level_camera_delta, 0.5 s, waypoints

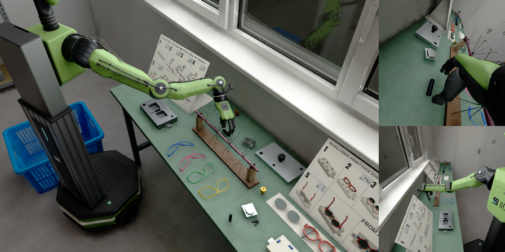R 147 1094 1131, -6 100 -4, 40 -2 -92, 72, tips 15 3 124, 24 90 125, 6 91 125, -10 40 66. Base. Camera 1151, -2 69 72, 100 3 0

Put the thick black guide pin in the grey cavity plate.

R505537506502488498492t500505500i500497500m500497500r500500500 B500500500
